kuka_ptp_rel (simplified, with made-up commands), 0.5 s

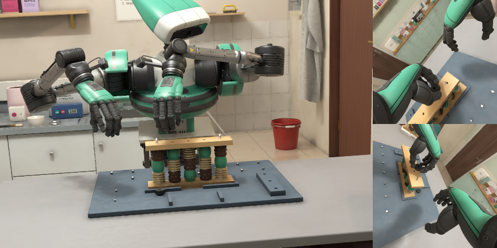R joints 85 58 -52 97 90 -79 -9, 562 -226 193, 0 0 -100, 71 71 0, 64, tips 15 7 124, 21 86 125, 4 86 125, -13 87 122, -28 89 109. L joints 111 18 -84 90 70 -78 53, 559 -64 191, -2 2 -100, -94 35 2, 20, tips 15 -28 125, 21 -63 125, 4 -64 126, -13 -57 122, -27 -60 109. Torso joints 189. Base. Camera 1998 -119 490, -98 8 -20, 9 99 -5

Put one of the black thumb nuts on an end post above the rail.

R: PTP_REL {A1 -0.04, A2 0.03, A3 0.01, A4 -0.07, A5 0.04, A6 0.03, A7 -0.10}
R: GRIP(64.4)
L: PTP_REL {A1 0.02, A2 -4.61, A3 0.07, A4 -4.24, A5 -0.61, A6 -0.41, A7 0.89}
L: GRIP(17.4)
